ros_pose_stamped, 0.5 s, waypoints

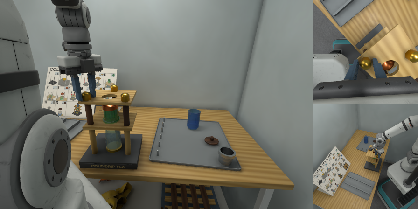R 275 265 254, 0 0 -100, 100 8 1, 36. Base. Camera 67 -223 414, 69 62 -37, 67 -74 2
pose: {position: {x: 0.2750, y: 0.2652, z: 0.2536}, orientation: {x: 0.679, y: 0.734, z: 0.003, w: 0.000}}
gripper: {position: 0.0360}
base: {forward: 0.0000, left: 0.0000, turn_left: 0.000}

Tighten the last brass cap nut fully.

pose: {position: {x: 0.2752, y: 0.2653, z: 0.2535}, orientation: {x: 0.674, y: 0.738, z: 0.003, w: 0.000}}
gripper: {position: 0.0000}
base: {forward: -0.0001, left: 0.0000, turn_left: 0.000}
